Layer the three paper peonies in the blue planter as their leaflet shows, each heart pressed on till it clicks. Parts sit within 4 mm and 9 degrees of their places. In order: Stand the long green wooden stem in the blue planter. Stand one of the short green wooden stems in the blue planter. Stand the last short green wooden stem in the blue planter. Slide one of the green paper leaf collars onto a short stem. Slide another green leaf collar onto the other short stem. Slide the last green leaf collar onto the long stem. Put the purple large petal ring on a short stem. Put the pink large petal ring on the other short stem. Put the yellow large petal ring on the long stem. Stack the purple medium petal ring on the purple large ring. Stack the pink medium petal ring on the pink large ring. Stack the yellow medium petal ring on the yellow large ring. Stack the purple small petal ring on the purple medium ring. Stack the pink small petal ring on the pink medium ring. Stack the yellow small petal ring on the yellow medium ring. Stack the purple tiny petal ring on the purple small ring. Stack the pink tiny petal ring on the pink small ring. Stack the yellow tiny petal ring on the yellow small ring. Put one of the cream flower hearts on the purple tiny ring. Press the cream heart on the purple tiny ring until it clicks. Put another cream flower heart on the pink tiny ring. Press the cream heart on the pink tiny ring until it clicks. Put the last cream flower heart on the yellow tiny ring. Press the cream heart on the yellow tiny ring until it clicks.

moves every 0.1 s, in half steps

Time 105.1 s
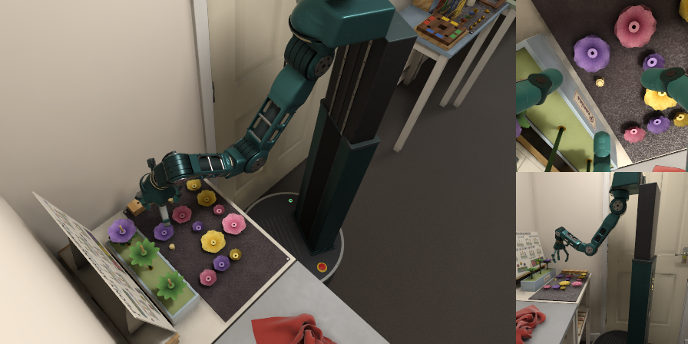C555 R446774403500600499598500482081t500451652i542524652m458524652e508745435

R594546520
R592548520502496498500
R592548518500494498500
R591548516500494498500
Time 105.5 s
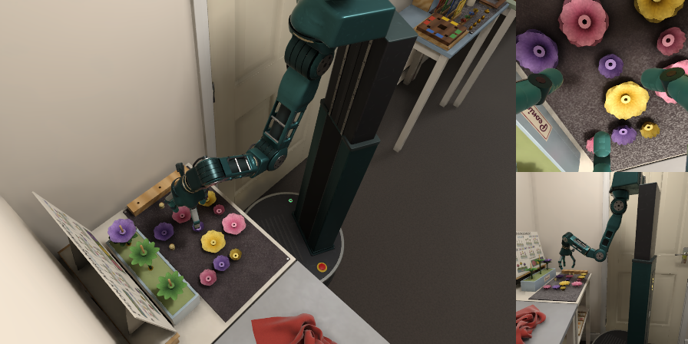C555 R466783407500600500599500486081t500451652i542524652m458524652e524754445

R591548514500494500500
R591550514500494500500
R591550514500494498500
R591550512500494498500
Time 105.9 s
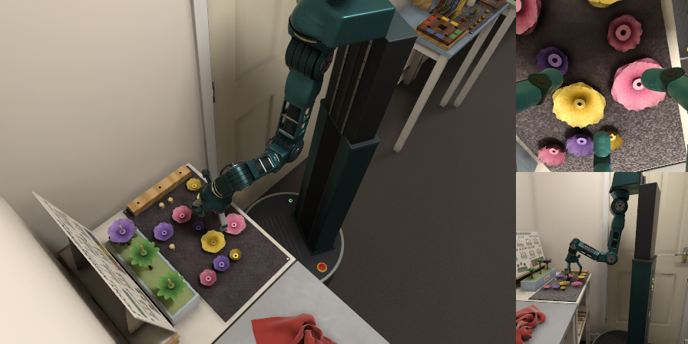C555 R483793409500600500599500490081t500451652i542524652m458524652e538758456

R580546510
R561540509500496498500
R535526506
R514512502
